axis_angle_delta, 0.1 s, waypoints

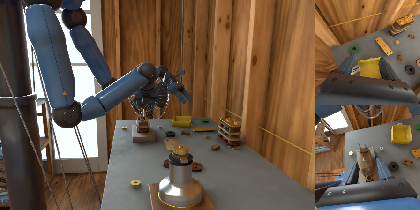R 399 70 1015, 3 70 -71, 100 -4 1, 52. L 651 281 998, 58 -43 -69, -61 -79 -2, 70. Base. Camera 312 -972 1227, 13 97 -20, 99 -14 0

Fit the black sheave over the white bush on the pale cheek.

right position: 4.1 0.4 1.0; rotation: -0.55 0.23 -0.80 3.7; gripper: 7.0
left position: 0.0 0.0 0.0
base: 0.0 0.0 0.0
